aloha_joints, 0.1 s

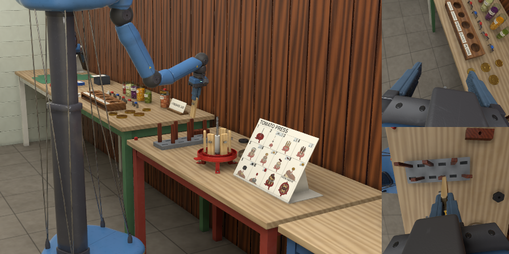R joints 21 20 89 15 -110 -88, 537 -336 1038, 7 23 -97, 95 -31 0, 11. L joints 38 8 129 0 -95 0, 460 512 1196, 53 41 -74, 62 -79 0, 94. Torso joints 845. Base. Camera -2069 -2100 1673, 80 55 -25, 57 -82 0
[0.662, 0.142, 2.244, -0.002, -1.654, -0.001, 1.00, 0.369, 0.357, 1.558, 0.254, -1.919, -1.532, 0.11, 0.845, 0.000, 0.000, 0.000]

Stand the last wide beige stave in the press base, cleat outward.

[0.662, 0.142, 2.244, -0.002, -1.654, -0.001, 1.00, 0.473, 0.281, 1.665, 0.220, -1.900, -1.289, 0.00, 0.845, 0.000, 0.000, 0.000]
